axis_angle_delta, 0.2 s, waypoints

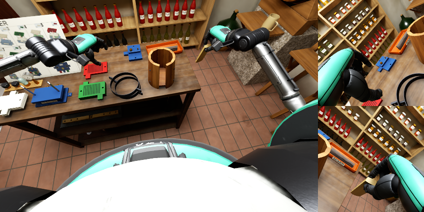R 546 -299 1066, 36 7 -93, 91 17 37, 1, tips 16 35 125, 17 57 126, 6 45 63, -10 43 56, -22 42 51. L 553 174 1070, 33 -18 -93, -80 46 -38, 40, tips 15 -9 125, 15 -84 126, 6 -44 74, -10 -40 66, -21 -39 59. Base. Head -8 62. Camera 66 -8 1459, 46 -7 -89, -14 -99 0

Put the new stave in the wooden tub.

right position: 0.0 -0.1 0.0; gripper: 0.0; thumb: 0.2 1.5 -0.5; index: 0.1 -1.5 -0.5; middle: 0.0 0.0 0.0; ring: 0.0 0.0 0.0; little: 0.0 0.0 0.0
left position: 0.0 -0.1 0.0; gripper: 4.0; thumb: 0.0 0.0 0.0; index: 0.0 0.1 0.0; middle: 0.0 0.0 0.0; ring: 0.0 0.0 0.0; little: 0.0 0.0 0.0
base: 0.6 4.6 -3.9
